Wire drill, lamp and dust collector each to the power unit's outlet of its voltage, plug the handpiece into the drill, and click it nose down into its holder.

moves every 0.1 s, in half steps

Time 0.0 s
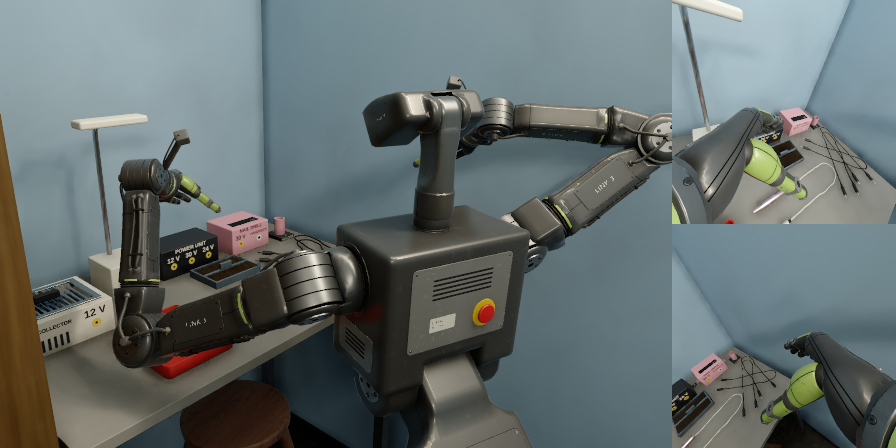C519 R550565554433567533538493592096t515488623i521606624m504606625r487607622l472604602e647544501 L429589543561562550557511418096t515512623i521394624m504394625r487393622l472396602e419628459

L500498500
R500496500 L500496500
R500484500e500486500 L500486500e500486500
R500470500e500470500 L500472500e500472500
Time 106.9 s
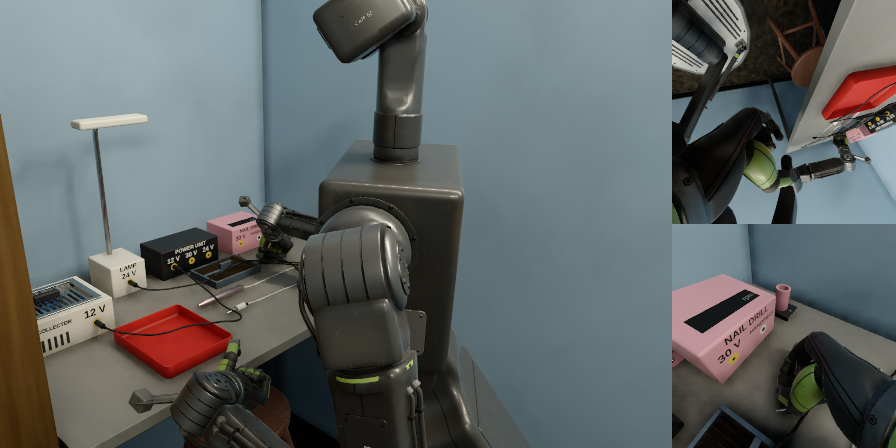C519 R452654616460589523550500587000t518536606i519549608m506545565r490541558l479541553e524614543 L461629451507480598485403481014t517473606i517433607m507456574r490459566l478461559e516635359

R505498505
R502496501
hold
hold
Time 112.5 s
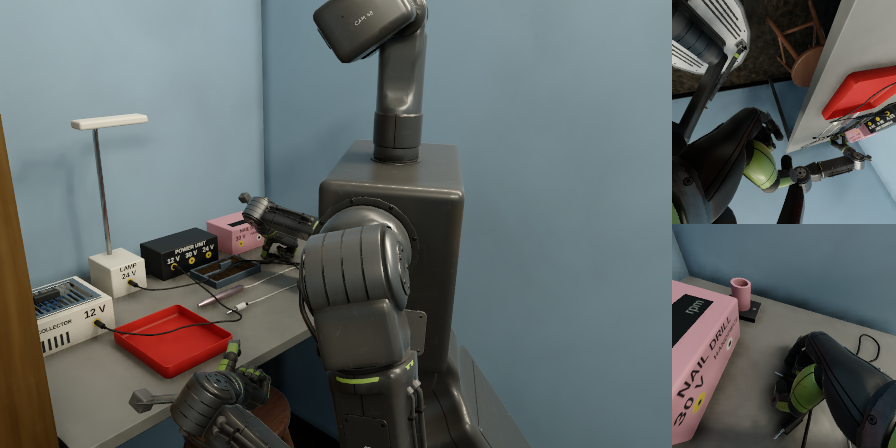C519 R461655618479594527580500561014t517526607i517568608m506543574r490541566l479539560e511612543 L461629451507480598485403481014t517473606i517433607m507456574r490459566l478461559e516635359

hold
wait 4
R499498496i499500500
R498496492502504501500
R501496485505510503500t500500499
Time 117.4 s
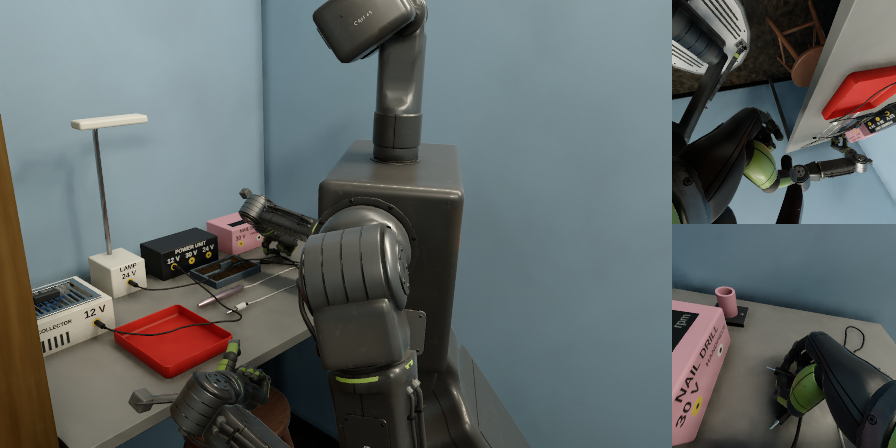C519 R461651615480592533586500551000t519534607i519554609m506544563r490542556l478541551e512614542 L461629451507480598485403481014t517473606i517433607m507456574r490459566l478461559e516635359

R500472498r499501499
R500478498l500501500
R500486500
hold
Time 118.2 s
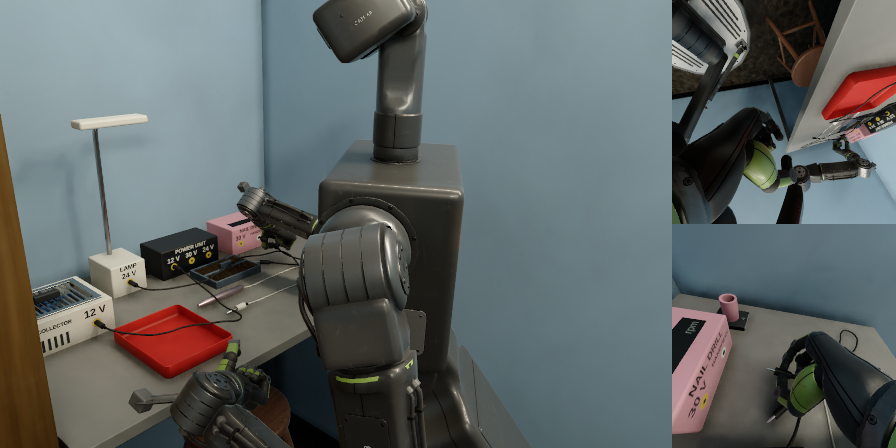C519 R460646612480592533585500552001t518534607i521554609m506545563r490543555l478542551e512613542 L461629451507480598485403481014t517473606i517433607m507456574r490459566l478461559e516635359

R480478458498494499500t501508495i501488492
R472474443495492497500
R463470433495492497500
R457470424497492497500t501509494i503487492e479504491
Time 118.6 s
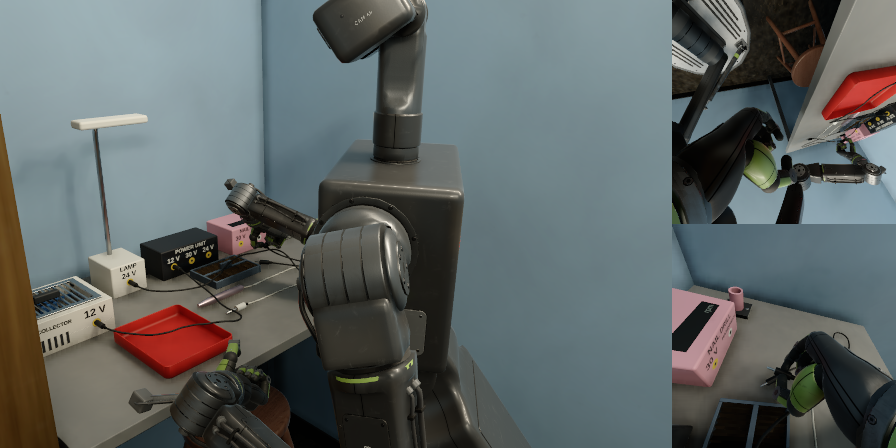C519 R453641599480594529582500557001t519534607i519554608m506545563r490543555l478542551e509615540 L461629451507480598485403481014t517473606i517433607m507456574r490459566l478461559e516635359

R455470422497490497500t501512492i504485489e471510480
R456474426495490497500t501514491i504483488e442536436
R457480430495490497500e422546403
R457484430495492497500e424532405
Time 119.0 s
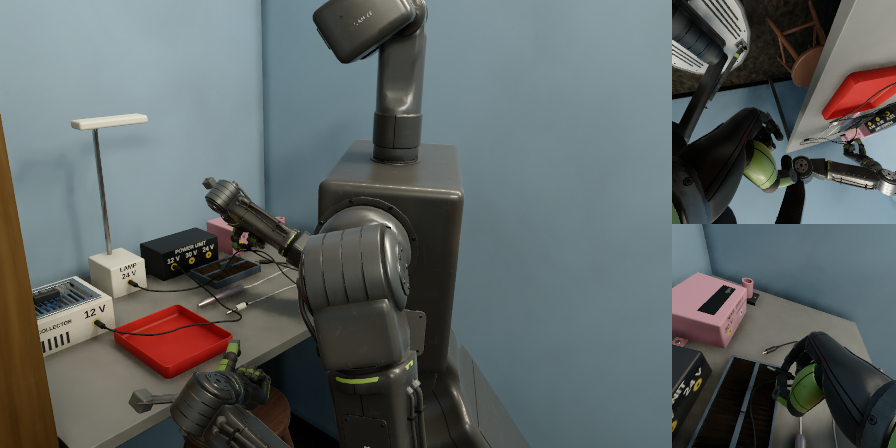C519 R444636583480595525578500563001t519534607i519554608m506545562r490543555l478542551e498621528 L461629451507480598485403481014t517473606i517433607m507456574r490459566l478461559e516635359

R453488433497492497500t501516490i505481486e436516421
R453496441497492497500t501518489i505480486e448506436
R456506455497492497500t500514492i503484490m500501499r500501499l500500499e461500456
R464512468t500511494i503486492
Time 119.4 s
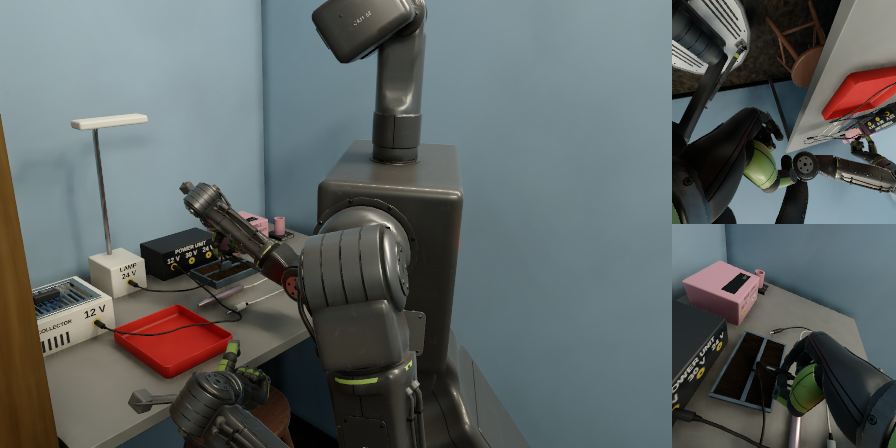C519 R434637572481596521574500567001t519534607i519554609m506545562r490543555l478542550e486623514 L461629451507480598485403481014t517473606i517433607m507456574r490459566l478461559e516635359

R473514480500496498500
R484512492500498500500m500500501r500500501l501500501
R492512500
R496508501
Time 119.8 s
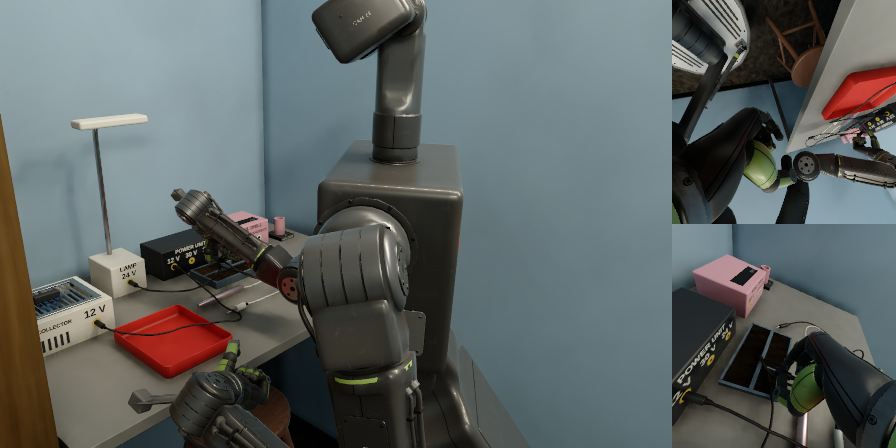C519 R431640571482596521573499568001t519534607i519554609m506546562r490543556l478542551e484622512 L461629451507480598485403481014t517473606i517433607m507456574r490459566l478461559e516635359

R500502500
hold
hold
hold
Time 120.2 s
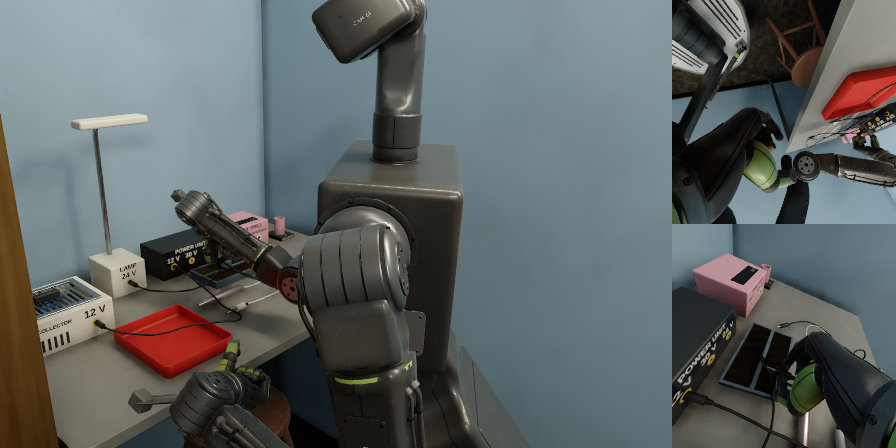C519 R430640571481596521573500568001t519534607i519554609m506546563r490543556l478542551e484622512 L461629451507480598485403481014t517473606i517433607m507456574r490459566l478461559e516635359

hold
hold
R497498503500498502500
R491498506502496501500
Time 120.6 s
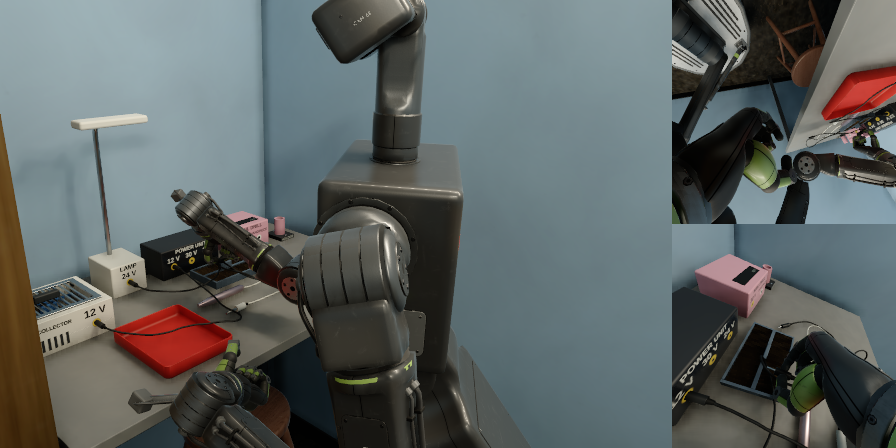C519 R430640571481596521573500569001t519534607i519554609m506546563r490543556l478542551e484622512 L461629451507480598485403481014t517473606i517433607m507456574r490459566l478461559e516635359

R484498512503494503500
R480500519503492505500
R473502525506490507500
R470504528506490507500
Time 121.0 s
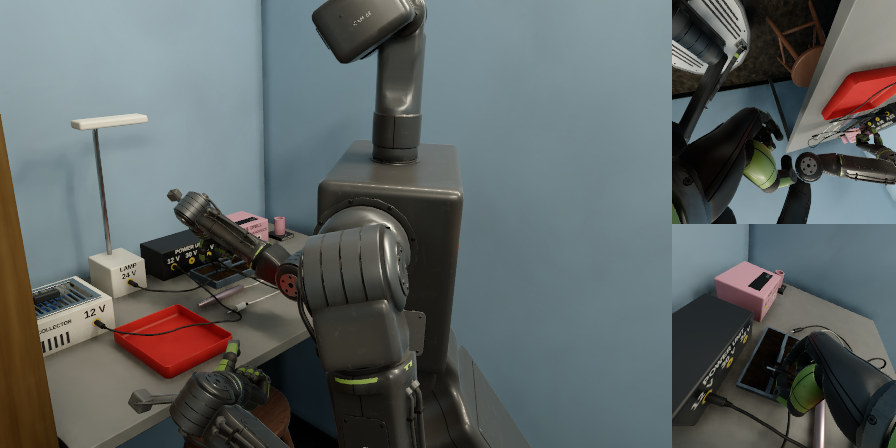C519 R424641576476594522568500573001t518534607i519554609m506546563r490543556l478542551e483621513 L461629451507480598485403481014t517473606i517433607m507456574r490459566l478461559e516635359

R469506526506492507500
R473512523505494505500t500513492i503485490
R477516518503494503500t500512493i503486491
R485520514
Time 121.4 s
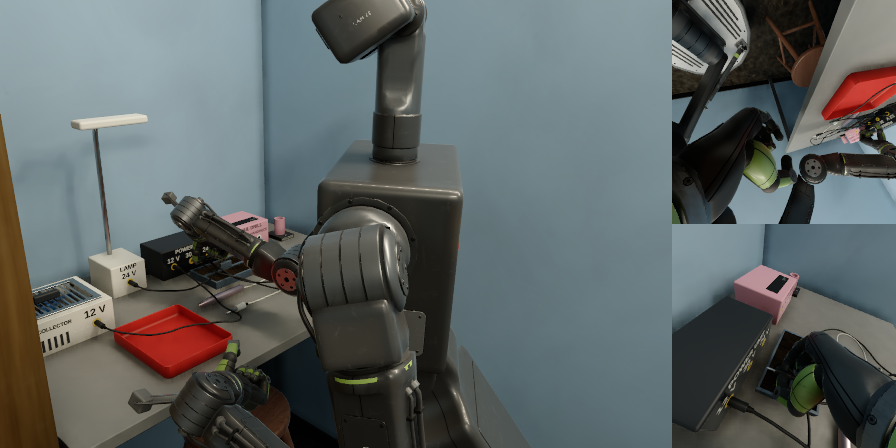C519 R418645581472593523565500576001t518534607i519554609m506546563r490543556l478542551e481619515 L461629451507480598485403481014t517473606i517433607m507456574r490459566l478461559e516635359

R492520508
R495516503
R496510501
R498506499
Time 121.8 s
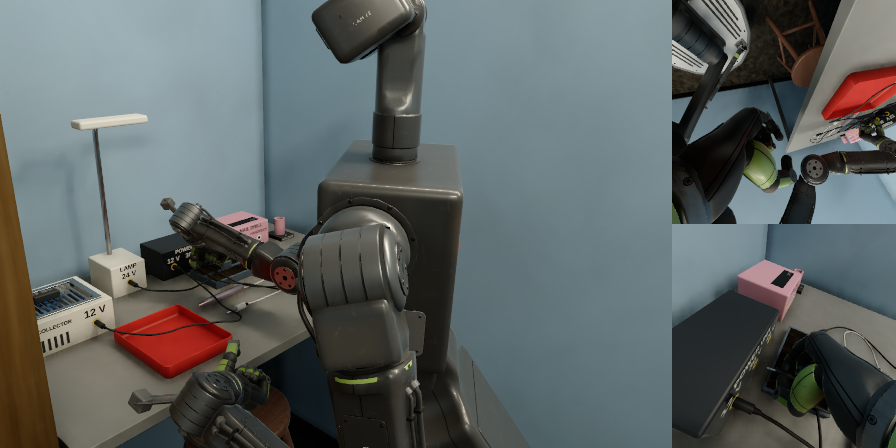C519 R417648582472593523565500576001t518534607i519554609m506546563r490543556l478542551e480618515 L461629451507480598485403481014t517473606i517433607m507456574r490459566l478461559e516635359

hold
hold
R502496500
hold
hold
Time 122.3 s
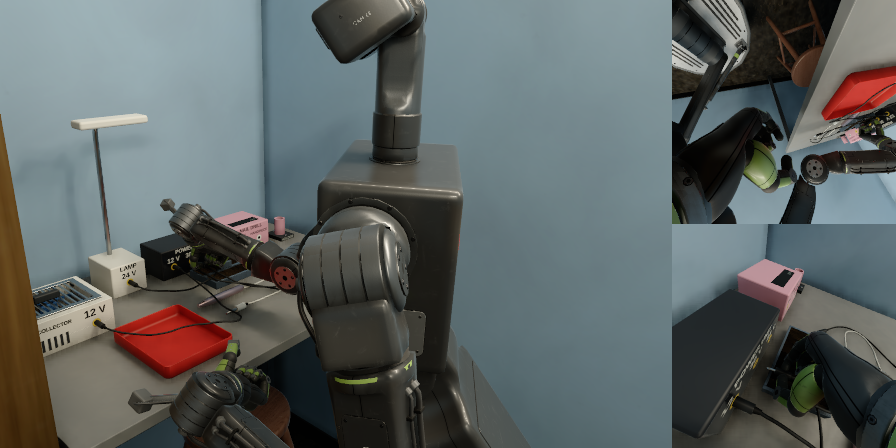C519 R417649583472593523565500576001t518534607i519554609m506546563r490543556l478542551e480618515 L461629451507480598485403481014t517473606i517433607m507456574r490459566l478461559e516635359

hold
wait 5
R500496500500502500500
R497498503500504498500
R493498504500506498500
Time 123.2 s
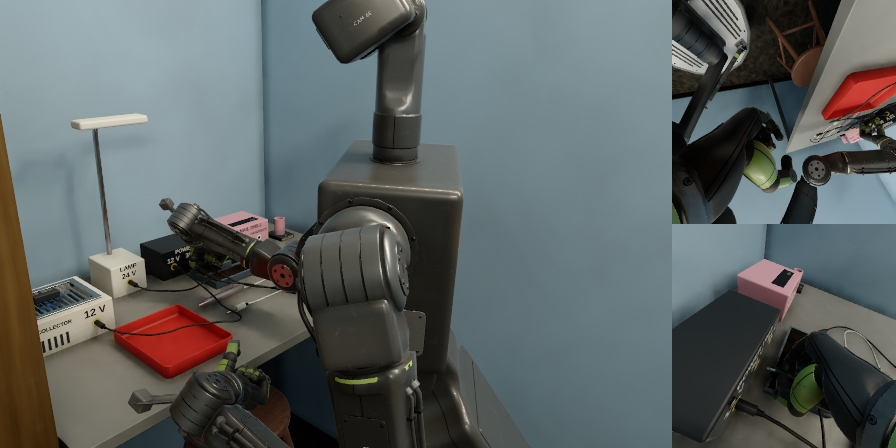C519 R417649583473593524566500575001t518534607i519554609m506546563r490543556l478542551e479617516 L461629451507480598485403481014t517473606i517433607m507456574r490459566l478461559e516635359

R491498504500506498500
R491498504
R493498506
R493496506
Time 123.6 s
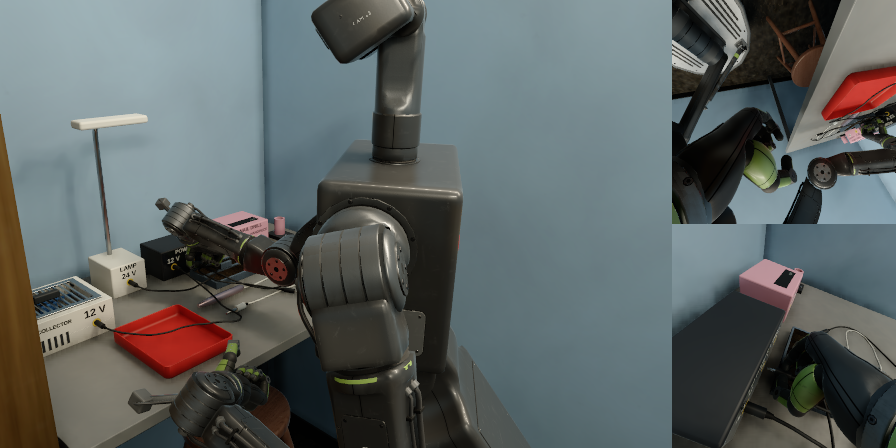C519 R414649585474594524568500574001t518534607i519554609m506546563r490543556l478542551e476614517 L461629451507480598485403481014t517473606i517433607m507456574r490459566l478461559e516635359

R493496506
R493496506
R493496506
R495496505
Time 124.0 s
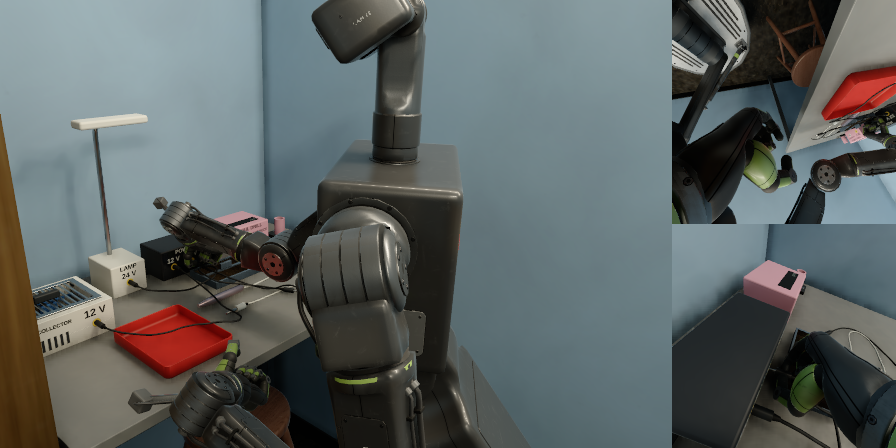C519 R413649586474594524568500574001t518534607i519554609m506546563r490543556l478542551e474612517 L461629451507480598485403481014t517473606i517433607m507456574r490459566l478461559e516635359

R495496505i503485490
Rt502515491i504483488
R501498498t502518489i504481486
hold
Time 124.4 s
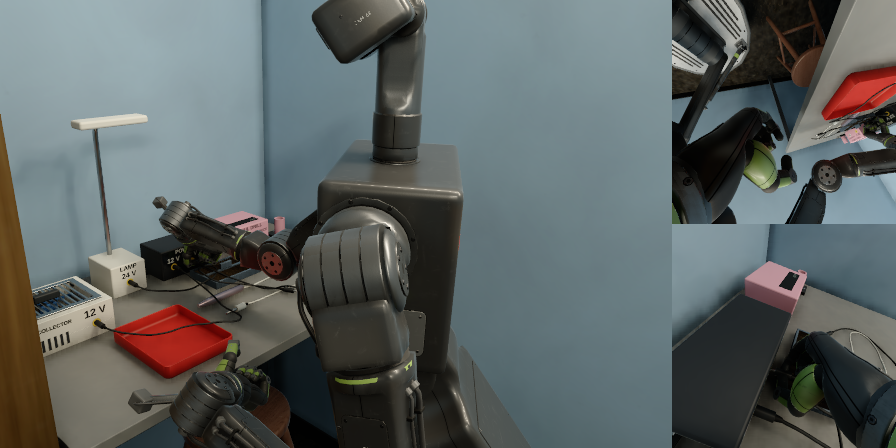C519 R412649586474594524568500574001t518534607i519554609m506546563r490543556l478542551e474611518 L461629451507480598485403481014t517473606i517433607m507456574r490459566l478461559e516635359

R503498497t502518489
hold
hold
hold
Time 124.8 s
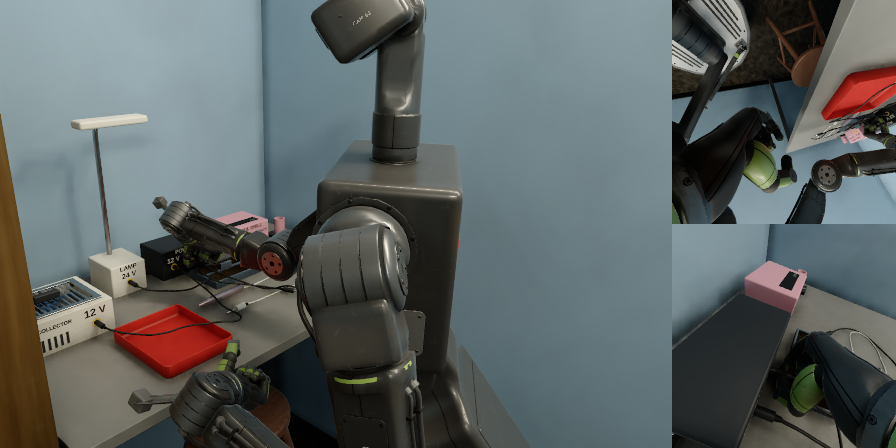C519 R412649586474594524568500574001t518534607i519554609m506546563r490543556l478542551e474611518 L461629451507480598485403481014t517473606i517433607m507456574r490459566l478461559e516635359

R501496498t502521486i505478483
R500496498t502519488i504480485
R498496500r500500499
R496496501500500500500t502516490i504482487
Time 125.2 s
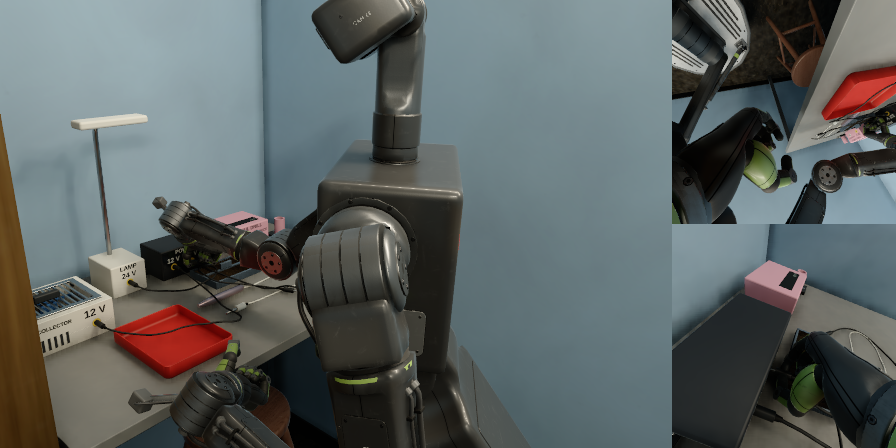C519 R412649586474594524568500574001t518534607i519554609m506546563r490543556l478542551e473611518 L461629451507480598485403481014t517473606i517433607m507456574r490459566l478461559e516635359

R495496503t502518489i504481486
R495496503t503521486i505478483
R493496504500500500500t503524484i506476480
R491496504t504526481i507474477
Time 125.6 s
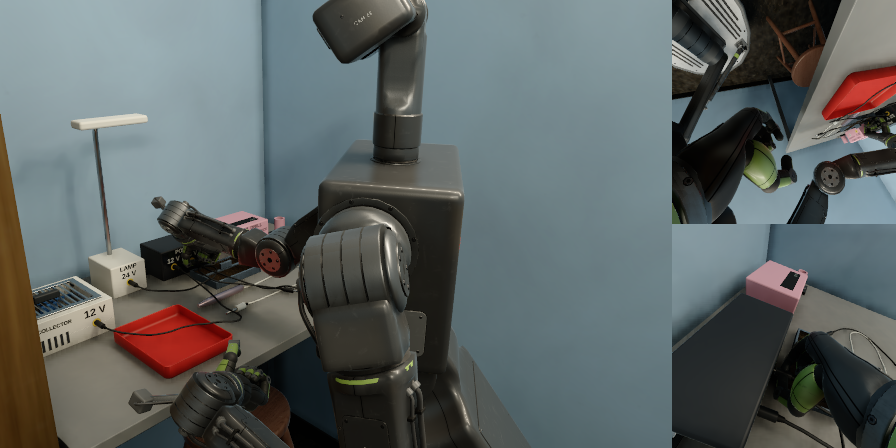C519 R411649587475594523568500573001t518534607i519554609m506546563r490543555l478542551e472610518 L461629450507480598485403481014t517473606i517433607m507456574r490459566l478461559e516635359

R489494507t504529478i507472474
R488494509t505531475i508470470
R484494510
R484494510
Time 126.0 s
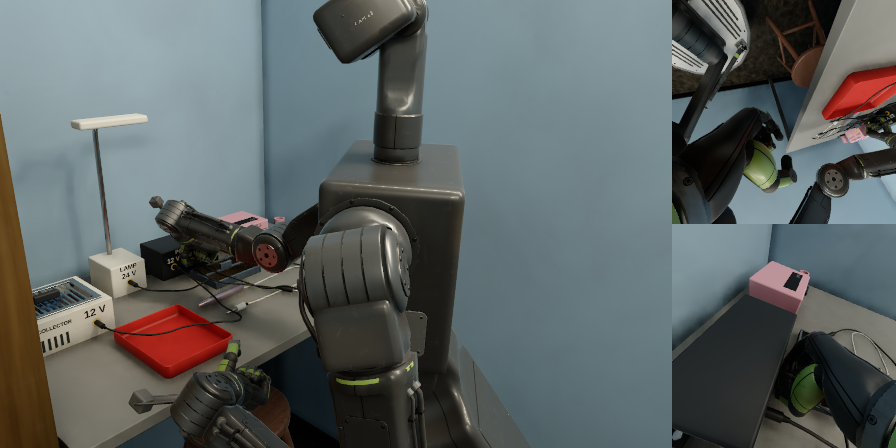C519 R410649587475594523568500573000t517536606i518556609m506546563r490543555l478542551e471608519 L461629450507480598485403481014t517473606i517433607m507456574r490459566l478461559e516635359

Rt506529477
hold
hold
R495494503
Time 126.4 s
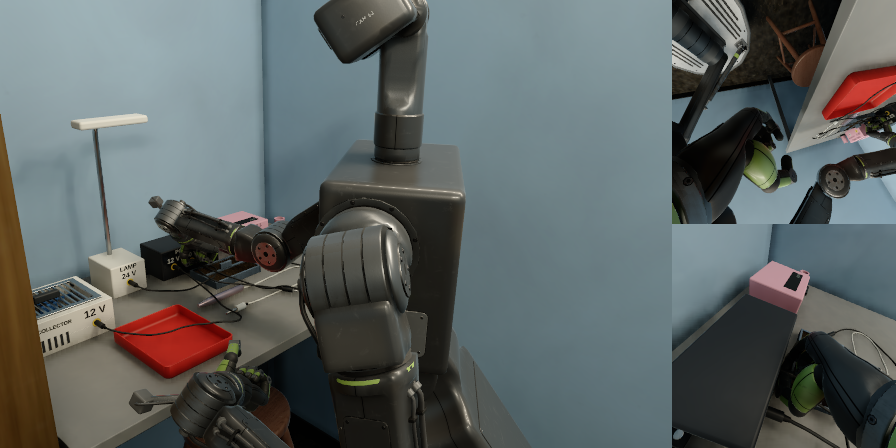C519 R410649587475594523568500573000t516536606i518556609m506546563r490543555l478542551e470607519 L461629450507480598485403481014t517473606i517433607m507456574r490459566l478461559e516635359

R498496500
R501498498
R505498495
hold
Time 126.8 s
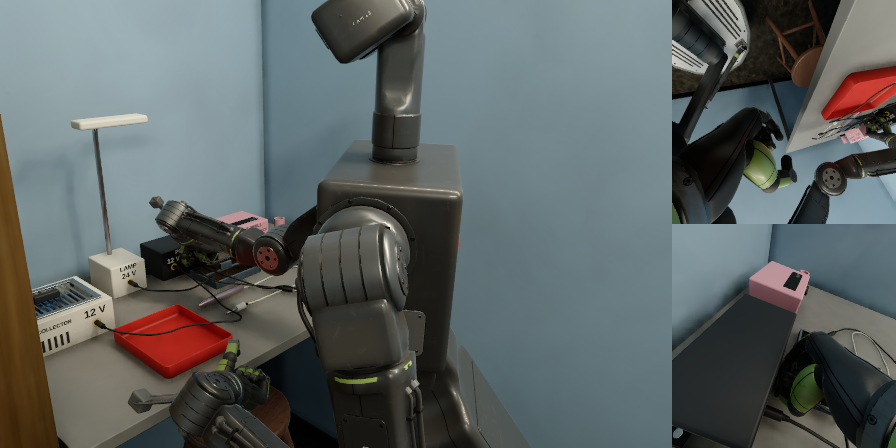C519 R410649587475594524568500574000t518536606i519556609m506546563r490543555l478542551e471609518 L461629451507480598485403481014t517473606i517433607m507456574r490459566l478461559e516635359

R503498497t505526479i509469472
Rt504524482i507470475
Rt503520485i506473479m500500499l500500499
Rt502516490i505479486
Rt500506497i501492496m500500499l500500501
Rt500499500i500501500m500500501l500500501
Rt500498500i500504500m500500501
Rt500496499i499505499
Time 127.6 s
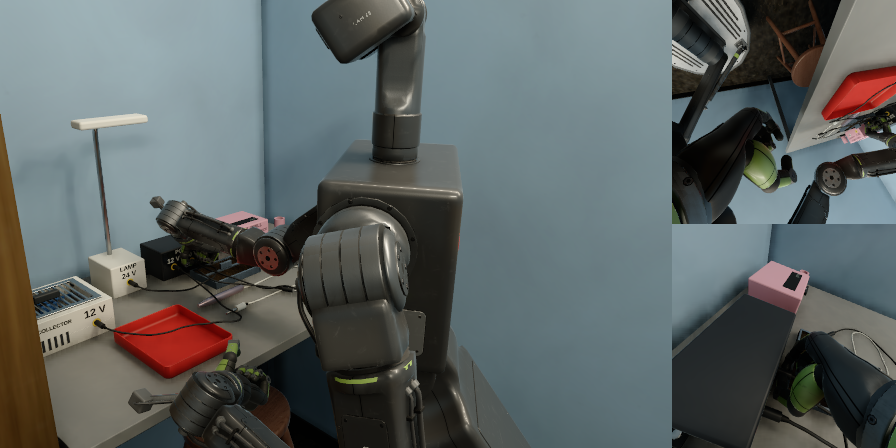C519 R410649587475594523568500574002t518534607i518557609m506546563r490543555l477542551e472609518 L461629451507480598485403481014t517473606i517433607m507456574r490459566l478461559e516635359

Rt500493501i499508499m500499505r500497503l500500502
Rt499496500i499507499m500499506r500498506l501498505
Rt499500500i499503500m500500506r500499505l501497506
R501494498t499498500i499504500m500500506r500499507l501498503
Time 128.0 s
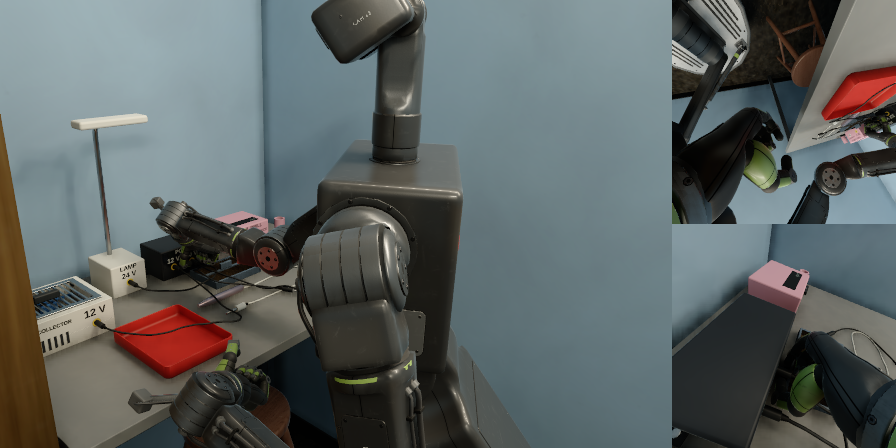C519 R410650587475594523568500574011t518528607i517565608m506544568r490541559l478541554e472609518 L461629451507480598485403481014t517473606i517433607m507456574r490459566l478461559e516635359

R503490497t500498500i500503500m500499505l500500502
R505484495t500497500m500499504r500499504l501500502
R512472491r500500502
R517458486
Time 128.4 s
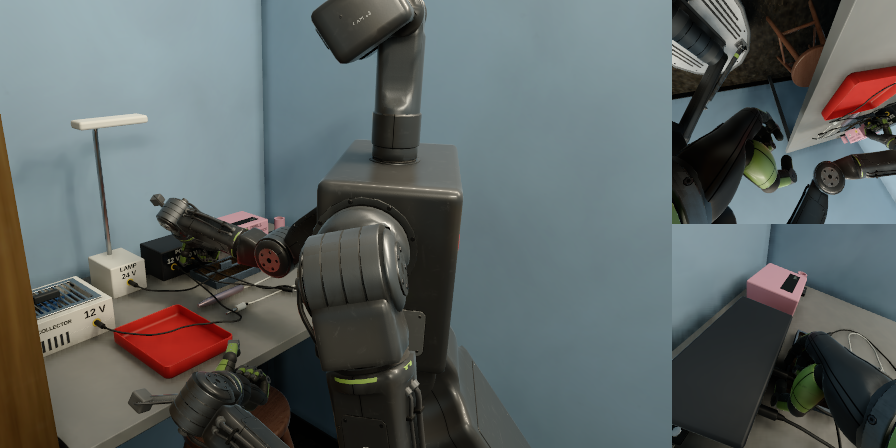C519 R411646586475594524568500574014t517526607i517568608m506544574r490540566l479540558e473610518 L461629451507480598485403481014t517473606i517433607m507456574r490459566l478461559e516635359

R524446480500498500500l500500501
R529438477500496500500t500501499i500499499
R532440478500492500500t500505498i500496498m500500499r500500499
R530450479500486500500t500501500i500499500m500500501r500501500
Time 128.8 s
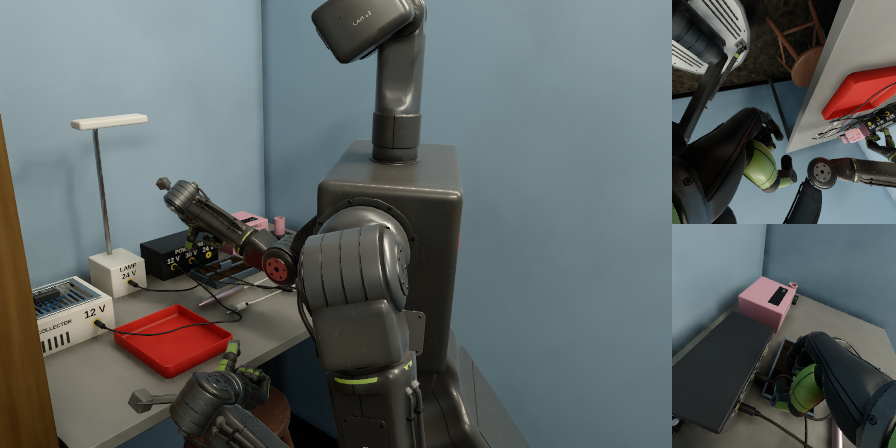C519 R416636582474594523566500575014t517526606i517567607m506544574r490540566l478540559e477615517 L461629451507480598485403481014t517473606i517433607m507456574r490459566l478461559e516635359

R529464483500478500500t500505499i501495499m500500499r500500499l501500499
R526474490500472500500t501509497i502491497m500500497r500500497l500500497
R523484494500468500500t500499501i500501501m500500501r500500501l500499501
R521492495500464500500l500500502
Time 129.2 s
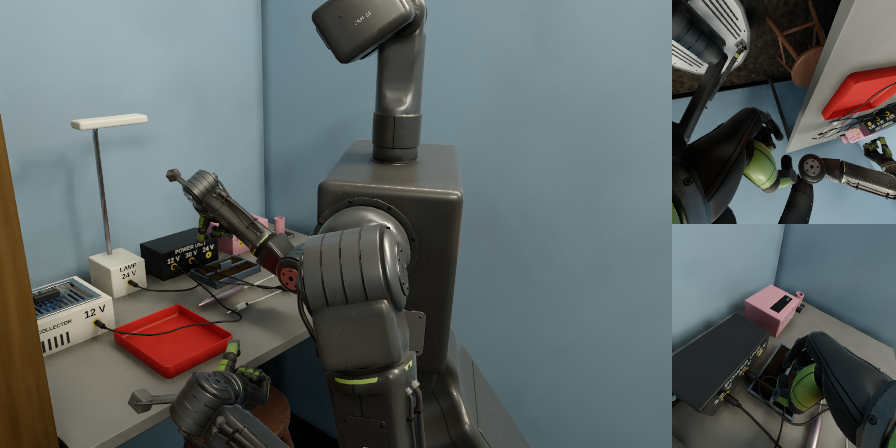C519 R422629579470594518552500586003t518534604i519560605m507544572r490540564l479540557e485620518 L461629451507480598485403481014t517473606i517433607m507456574r490459566l478461559e516635359

R519494495500462500500r500500502l500500502e551520517
R519494495500462500500
R519496495500462500500t500499500
R519498495500462500500
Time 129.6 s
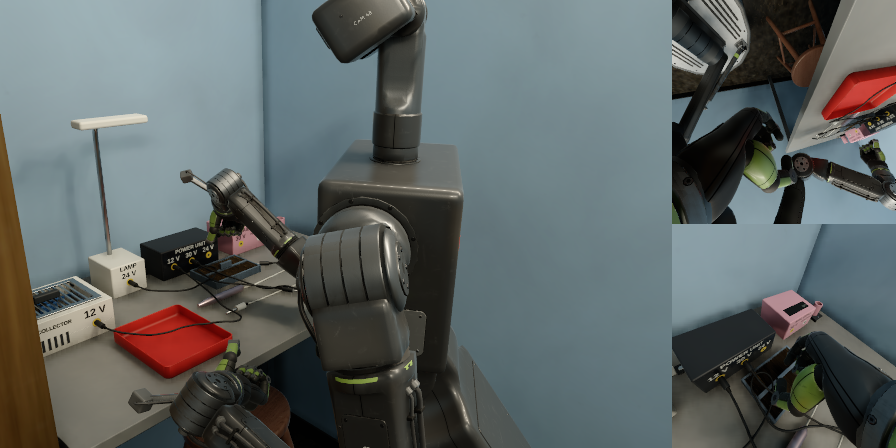C519 R426628578467594508525500597012t517528607i518566608m506544575r490540566l478539559e495624521 L461629451507480598485403481014t517473606i517433607m507456574r490459566l478461559e516635359

R520496497502464500500
R519496495502462500500
R519498495500462500500
R518498496500462500500
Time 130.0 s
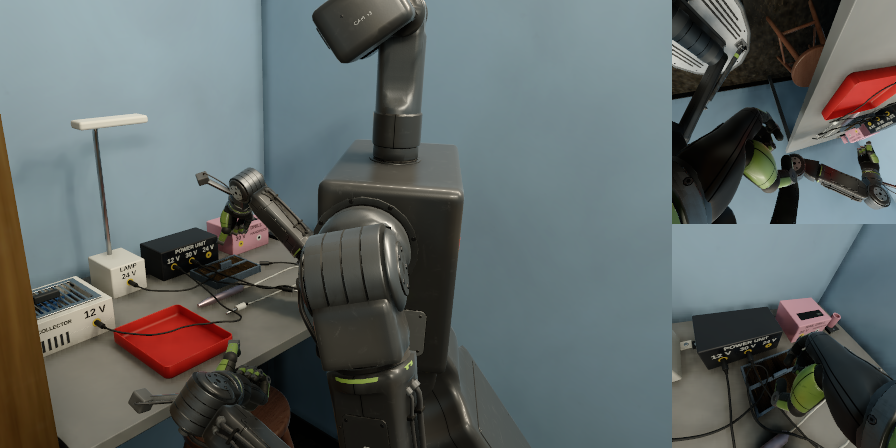C519 R430628577466594498493500600012t518528607i518566608m506544575r490540566l478539559e505626524 L461629451507480598485403481014t517473606i517433607m507456574r490459566l478461559e516635359

R518498496500462500500
R518498496500462500500
R519500495500462500500
R519500495500464500500
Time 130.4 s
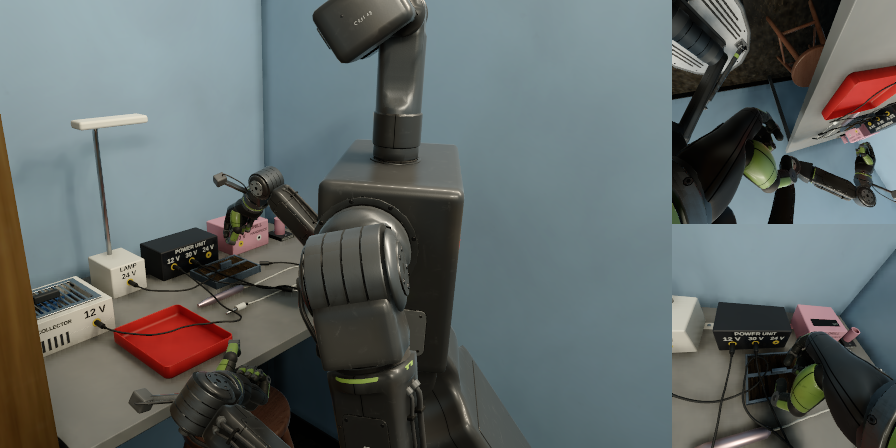C519 R434628576469594488464500593012t518528607i518566608m506544575r490540566l478539559e514625528 L461629451507480598485403481014t517473606i517433607m507456574r490459566l478461559e516635359

R518500496500464502500
R518500496500462500500
R518500496500462500500
R515500494500464500500
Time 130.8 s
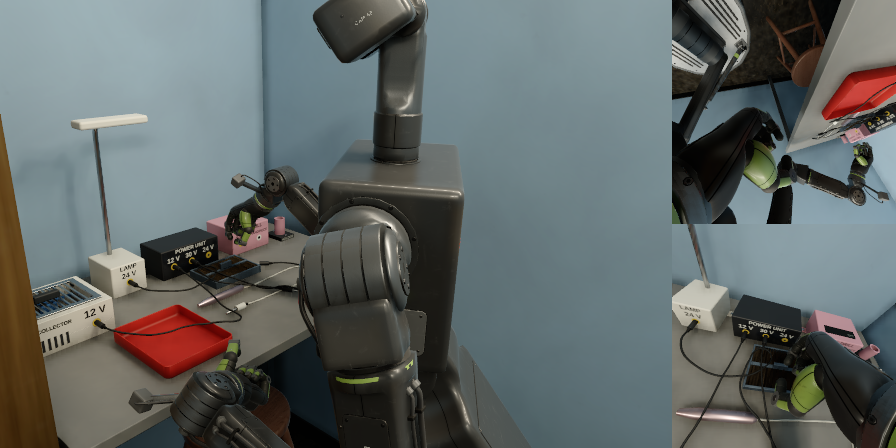C519 R438628575473594481443500582012t518528607i518566608m506544575r490540566l478539559e521624531 L461629451507480598485403481014t517473606i517433607m507456574r490459566l478461559e516635359

R516502496500462500500
R518504496500462500500
R517502494500462502500
R515502494502462500500
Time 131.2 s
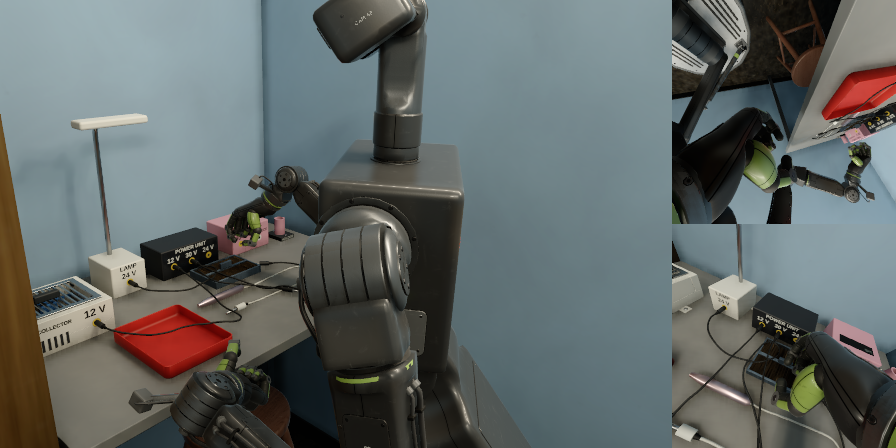C519 R442630574480594473419500559012t518528607i518566608m506544575r490540566l478539559e525621535 L461629451507480598485403481014t517473606i517433607m507456574r490459566l478461559e516635359

R515502494502462500500
R515502494500462500500
R517504494500464500500
R515504494500464500500
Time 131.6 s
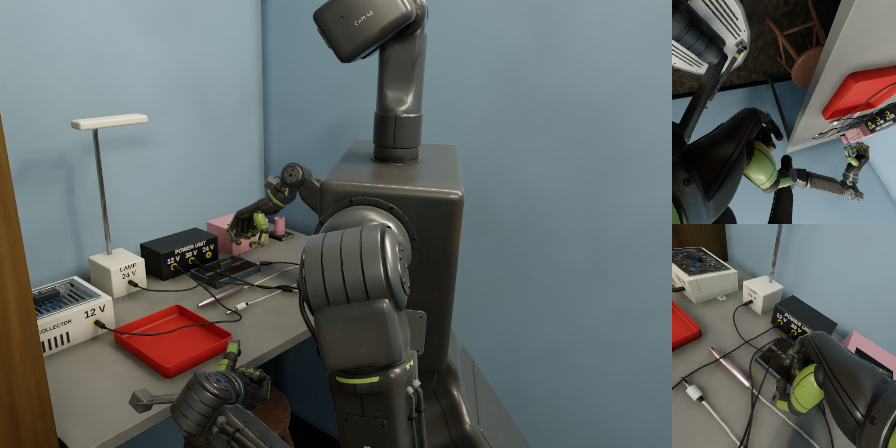C519 R446631573489594469406500534012t518528607i518566608m506544575r490540566l478539559e527617539 L461629451507480598485403481014t517473606i517433607m507456574r490459566l478461559e516635359

R515504494500462500500
R515504494502462500500
R515506492502462500500
R515506492500462502500
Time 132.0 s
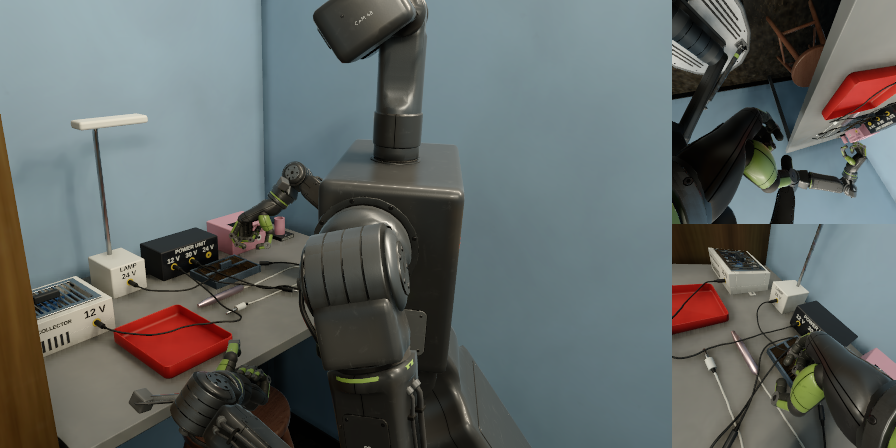C519 R449632572498595468400500506012t518528607i518566608m506544575r490540566l478539559e527614543 L461629451507480598485403481014t517473606i517433607m507456574r490459566l478461559e516635359

R517506494500462502500
R517506494502462500500
R515506492502462500500
R515506492500462500500
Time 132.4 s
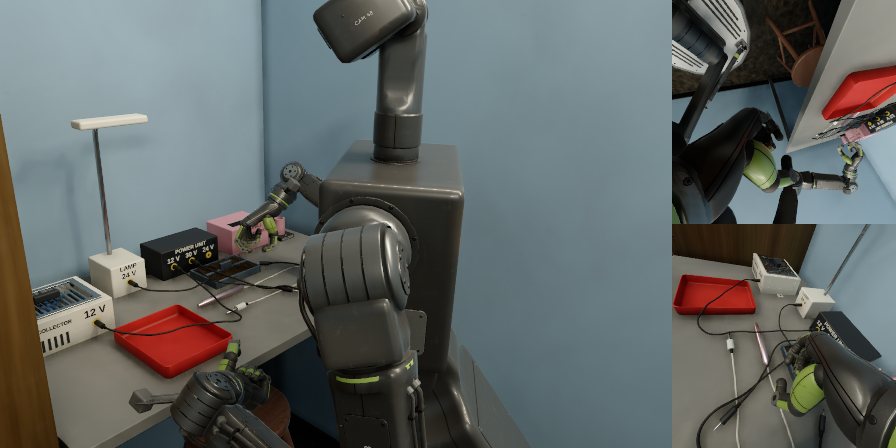C519 R453634571507595469403500477012t518528607i518566608m506544575r490540566l478539559e525610546 L461629451507480598485403481014t517473606i517433607m507456574r490459566l478461559e516635359

R515506492500462500500
R515506492502462500500e494476518
R517508492502462500500e502466526
R517508492500464500500e505462528
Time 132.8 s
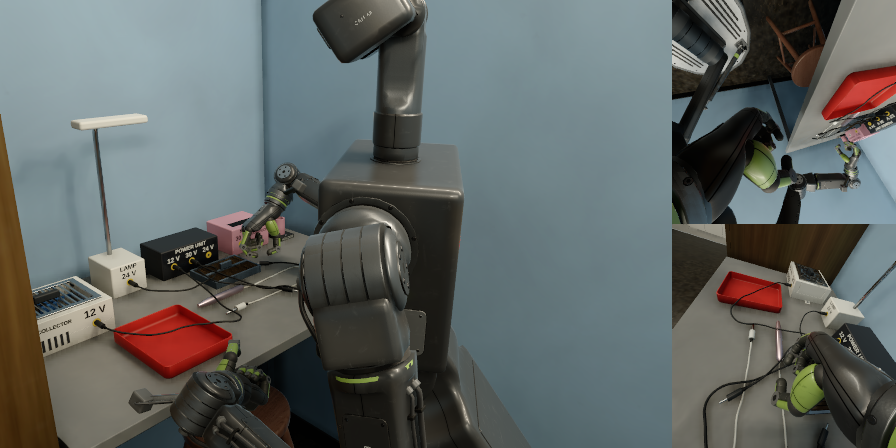C519 R457636569516595473414500450012t518528607i518566608m506544575r490540566l478539559e524605551 L461629451507480598485403481014t517473606i517433607m507456574r490459566l478461559e516635359

R517508492500464500500e497468521
R517508492500462502500e494468520
R515510492500462502500e494466520
R517510492502464500500e490472517
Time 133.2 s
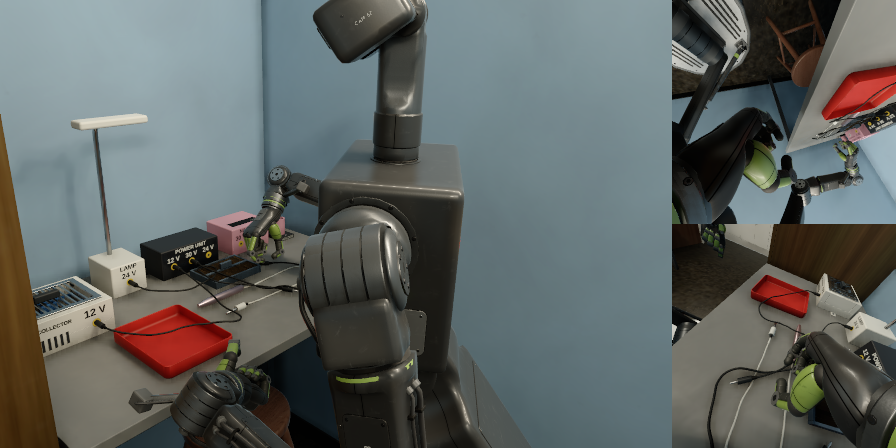C519 R461638568522595478431499428012t518528607i518566608m506544575r490540566l478539559e523597555 L461629451507480598485403481014t517473606i517433607m507456574r490459566l478461559e516635359

R517510492502462500500e486476511
R517510492500462500500e486476511
R515510492500464500500e488478509
R515510492500466502500e489484507
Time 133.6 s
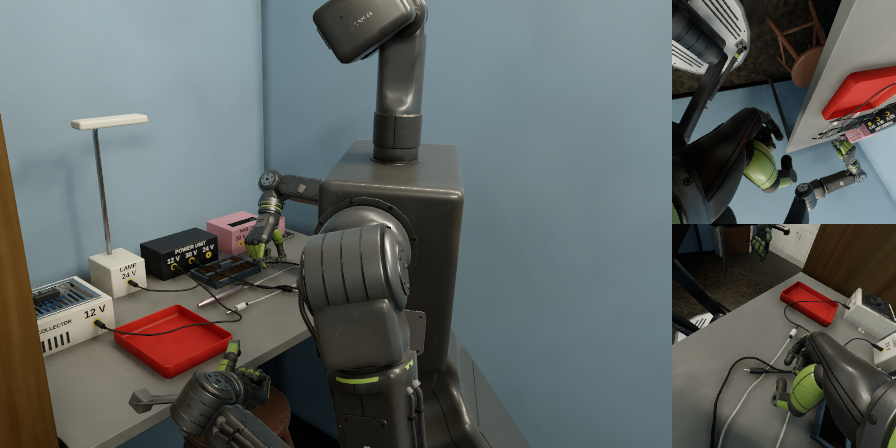C519 R465641567528595486454500411012t518528607i518566608m506544575r490540566l478539559e520592558 L461629451507480598485403481014t517473606i517433607m507456574r490459566l478461559e516635359

R513506493500470502500e491486506
R511506493500476500500e494492501
R507504494500484500500e494496501
R505502495500490500500e496496501
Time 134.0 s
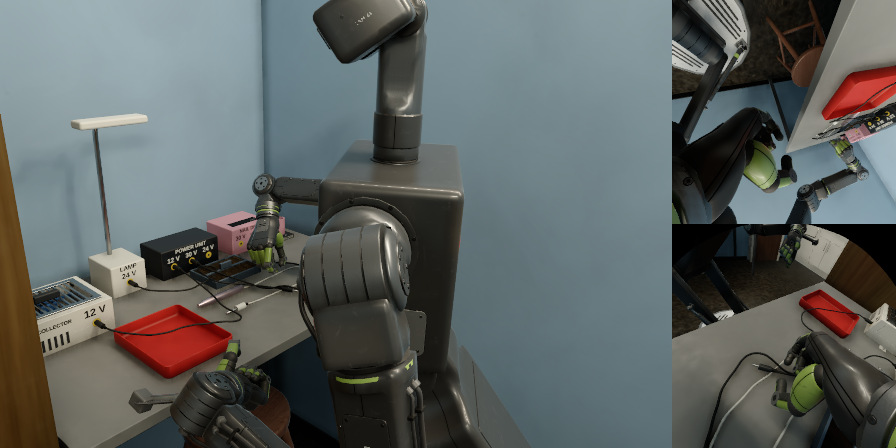C519 R467643567529595491471499404012t518528607i518566608m506544575r490540566l478539559e519590559 L461629451507480598485403481014t517473606i517433607m507456574r490459566l478461559e516635359

hold
hold
hold
hold
R507502496502498500500
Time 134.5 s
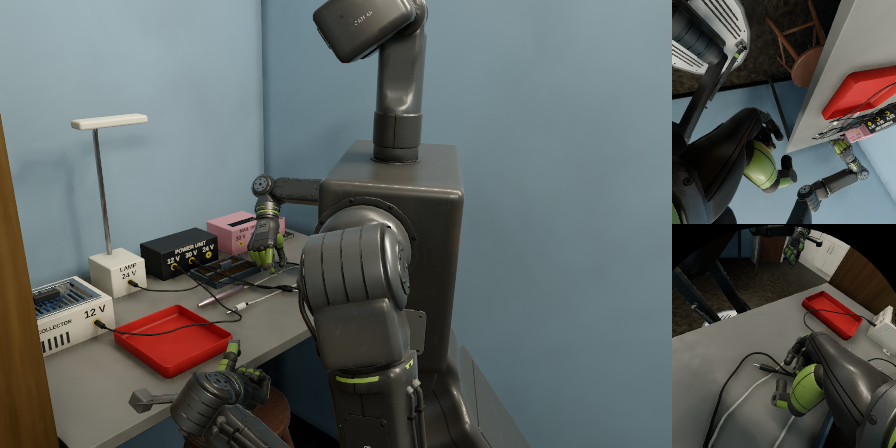C519 R467643566529595491473499404012t518528607i518566608m506544575r490540566l478539559e519590559 L461629451507480598485403481014t517473606i517433607m507456574r490459566l478461559e516634359

R515506494
R525514492500496500500
R531520491500496500500
R529524491500496500500
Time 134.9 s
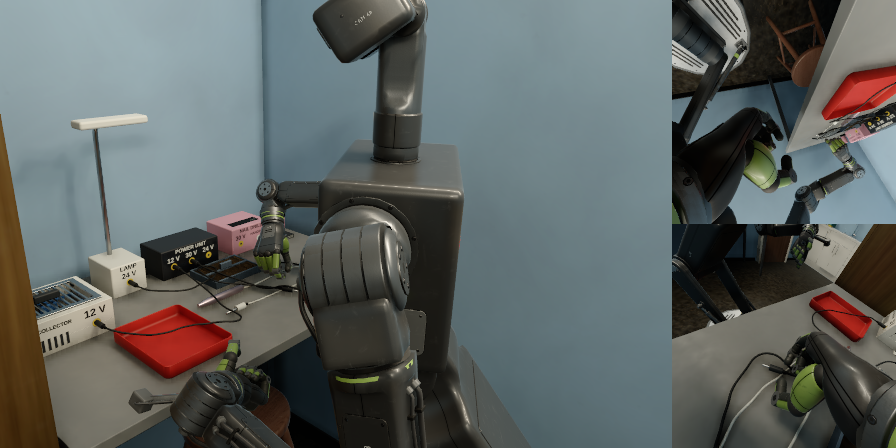C519 R472647565530595493476500403012t518528607i518566608m506544575r490540566l478539559e523589559 L461629451507480598485403481014t517473606i517433607m507456574r490459566l478461559e516634359

R520522491
R511520487
R503516485
R498514482
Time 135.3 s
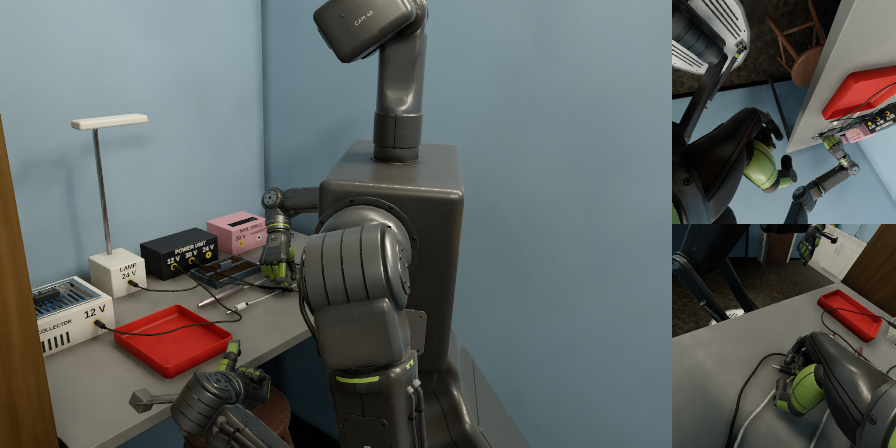C519 R475651564530595493477500403012t518528607i518566608m506544575r490540566l478539559e526590559 L461629451507480598485403481014t517473606i517433607m507456574r490459566l478461559e516634359

R498512484
R499510488
R499506494
R499502496
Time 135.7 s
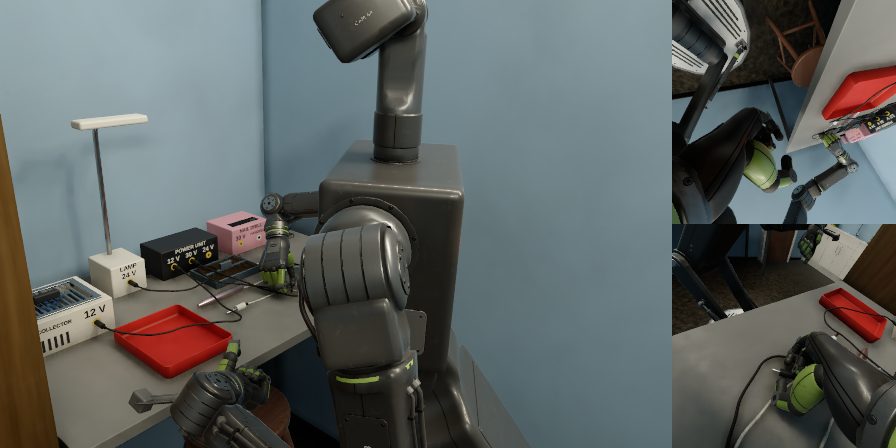C519 R475654561530595493477500403012t518528607i518566608m506544575r490540566l478539559e526592558 L461629451507480598485403481014t517473606i517433607m507456574r490459566l478461559e516634359

hold
hold
hold
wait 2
R500500498
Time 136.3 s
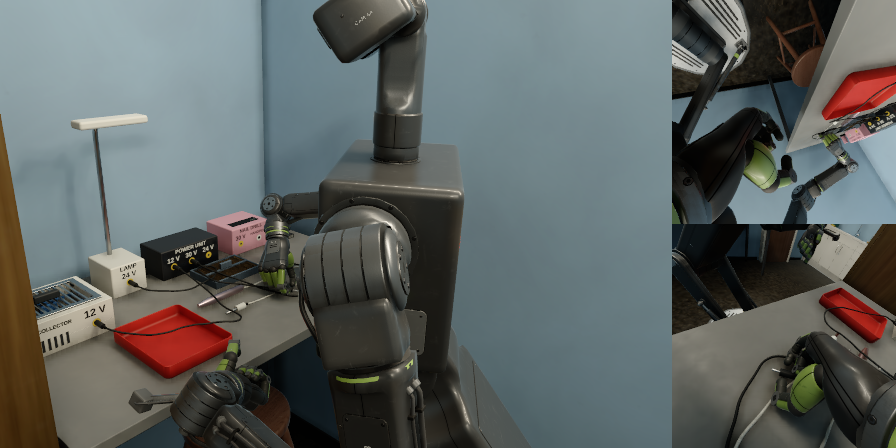C519 R475654561530595493477500403012t518528607i518566608m506544575r490540566l478539559e526592558 L461629451507480598485403481014t517473606i517433607m507456574r490459566l478461559e516634359

R500502498
R500502498
R500502498
R496502499
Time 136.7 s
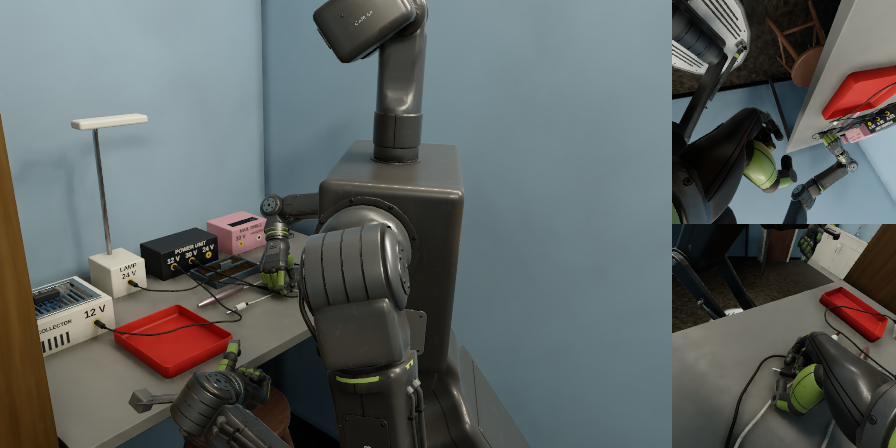C519 R475655561530595493477500403012t518528607i518566608m506544575r490540566l478539559e526592558 L461629451507480598485403481014t517473606i517433607m507456574r490459566l478461559e516634359

R494500499
R492500500
Rt499505500i500495500
hold
